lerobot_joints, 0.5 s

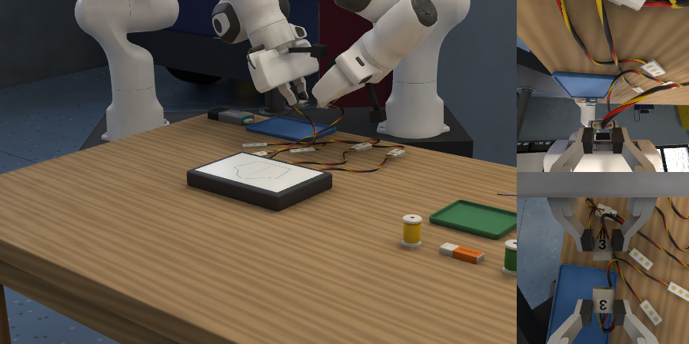R joints 16 11 29 138 7 6 -20, 468 50 91, 25 38 -89, 84 -54 0, 23. L joints 23 13 -7 124 49 70 43, 508 113 95, -39 -61 -69, 84 -54 0, 20. Camera 2221 7 520, -95 -2 -32, -1 100 -3
{"right_j1.pos": 16.3, "right_j2.pos": 11.3, "right_j3.pos": 28.8, "right_j4.pos": 138.2, "right_j5.pos": 6.7, "right_j6.pos": 5.5, "right_j7.pos": -20.2, "right_grip.pos": 28, "left_j1.pos": 22.5, "left_j2.pos": 13.2, "left_j3.pos": -7.3, "left_j4.pos": 124.4, "left_j5.pos": 49.1, "left_j6.pos": 69.5, "left_j7.pos": 42.8, "left_grip.pos": 25}

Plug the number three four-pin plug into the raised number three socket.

{"right_j1.pos": 21.1, "right_j2.pos": 13.9, "right_j3.pos": 24.0, "right_j4.pos": 131.3, "right_j5.pos": 0.7, "right_j6.pos": 13.6, "right_j7.pos": -15.5, "right_grip.pos": 0, "left_j1.pos": 22.5, "left_j2.pos": 13.3, "left_j3.pos": -7.3, "left_j4.pos": 124.3, "left_j5.pos": 49.0, "left_j6.pos": 69.6, "left_j7.pos": 42.8, "left_grip.pos": 0}
